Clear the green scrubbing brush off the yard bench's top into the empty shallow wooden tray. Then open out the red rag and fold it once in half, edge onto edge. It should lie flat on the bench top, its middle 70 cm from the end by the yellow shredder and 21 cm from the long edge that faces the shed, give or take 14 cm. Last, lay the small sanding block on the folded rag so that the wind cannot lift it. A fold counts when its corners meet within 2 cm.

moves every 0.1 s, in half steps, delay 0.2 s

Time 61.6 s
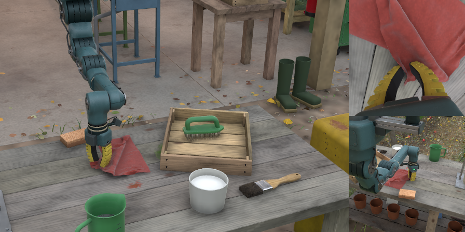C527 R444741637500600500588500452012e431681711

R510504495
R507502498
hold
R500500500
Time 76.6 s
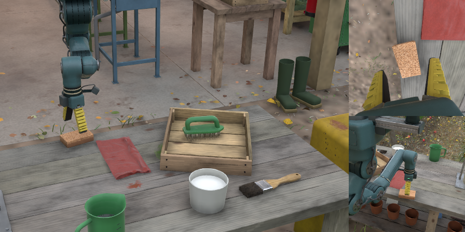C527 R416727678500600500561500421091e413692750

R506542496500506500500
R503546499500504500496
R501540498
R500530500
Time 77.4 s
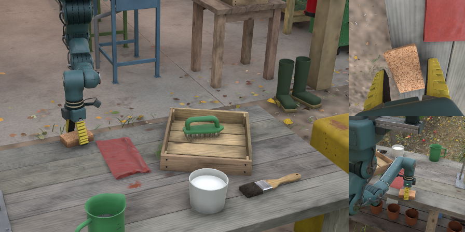C527 R417739678500600500558500418087e412695751

R500500500500500500460
R500500500500500500460
R500500500500500500460
R500500500500500500460
R500500500500500500490
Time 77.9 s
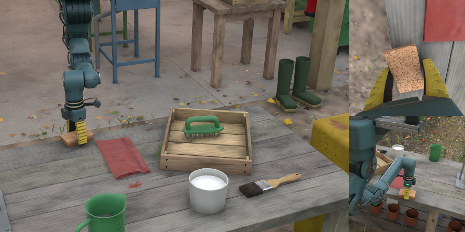C527 R417739678500600500558500418062e412695751

R500498500500500500490
R500498500500500500490
hold
hold
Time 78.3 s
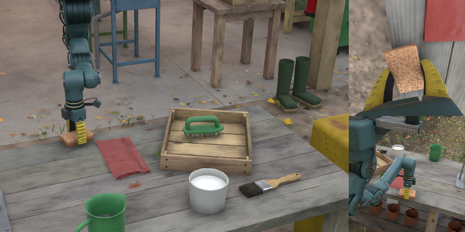C527 R417739678500600500558500418062e412695751

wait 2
R503490499
R503478497
R506462496
R508452497
R506458496
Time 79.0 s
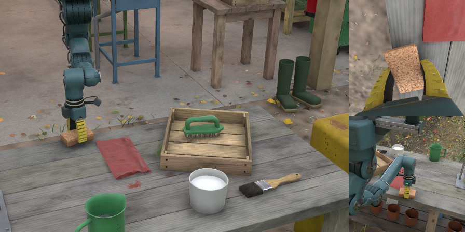C527 R418736677500600500558500418062e413694750

R503472497
R503484499
hold
hold
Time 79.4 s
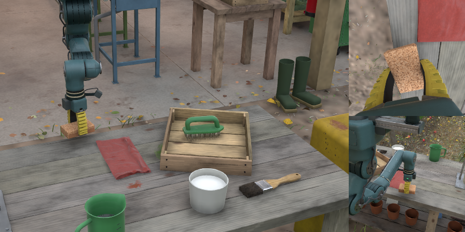C527 R419728677500600500558500418062e414692748

hold
R514500492500502500500
R529500481500506500500
R554498465500508500500
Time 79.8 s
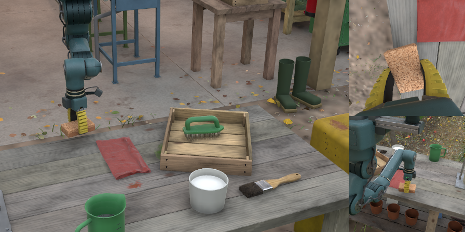C527 R420728676500600500557500418062e414692747

R574496453500512500500
R587496446498514499500
R593496442498516499500
R593496442498516499500
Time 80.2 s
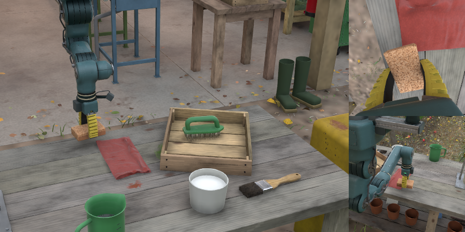C527 R434727667499600501550501413062e421689738

R591498443499516497500
R581508450499512497500
R568520457498510499500
R548534471
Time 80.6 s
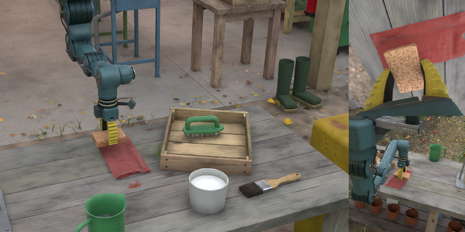C527 R454728655499600501540501408062e431683725

R528542483
R512540492499502497500
R504532495
R501522496498500499500
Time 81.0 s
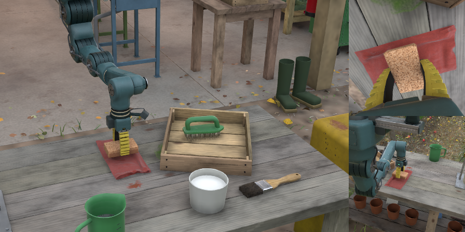C527 R461735651500600501537501407062e436682721

R500512500498500499521
hold
R498502499500500500500
hold
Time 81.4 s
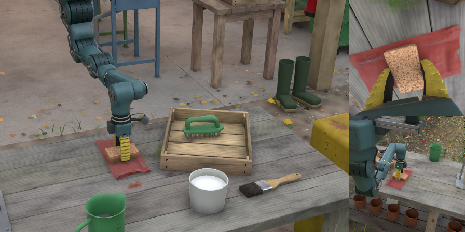C527 R461738650500600500537500407072e436683721

R500500500
hold
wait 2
R500490500
R500478500500500500505
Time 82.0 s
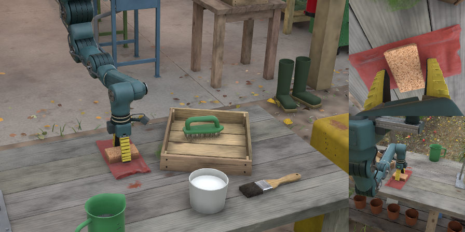C527 R461739650500600500537500407085e436683721

R499460502
R497444507500500500505
R494430517
R489422524
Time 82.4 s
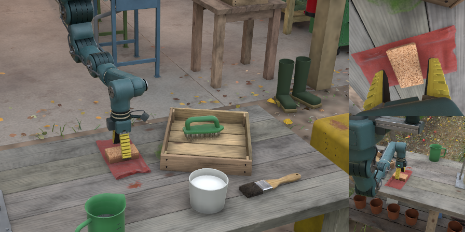C527 R461732651500600500537500407091e436681721

R484424530
R485430533
R487448527
R492466516
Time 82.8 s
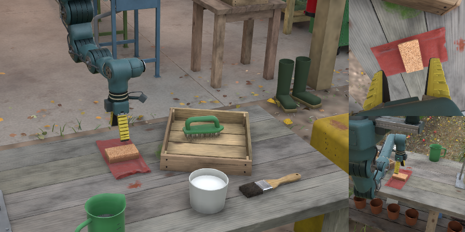C527 R458716656501600499537499407092e434679725

R495486509
R499496504
hold
hold
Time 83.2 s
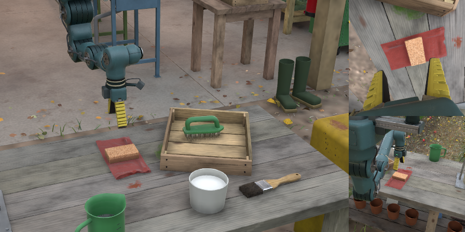C527 R457710659500600500537500407092e433676726

hold
hold
hold
hold
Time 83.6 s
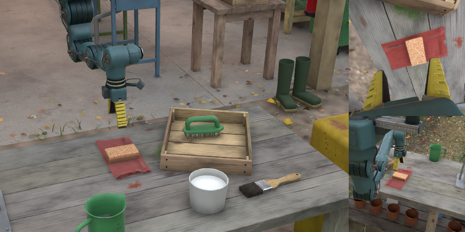C527 R457710660500600500537500407092e433676726

hold
hold
hold
hold
